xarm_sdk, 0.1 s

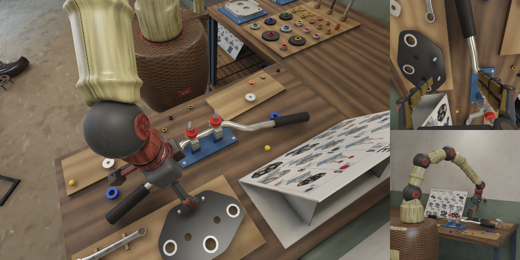R 606 -169 937, -2 24 -97, -100 -1 2, 117. Camera 807 -197 1422, -54 20 -82, 43 90 -7
arm.set_servo_cartesian([606.2, -168.7, 936.5, 179.1, 13.9, -89.7])
arm.set_gripper_position(751)

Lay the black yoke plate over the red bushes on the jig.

arm.set_servo_cartesian([661.4, -171.5, 926.5, 180.0, 5.0, -88.5])
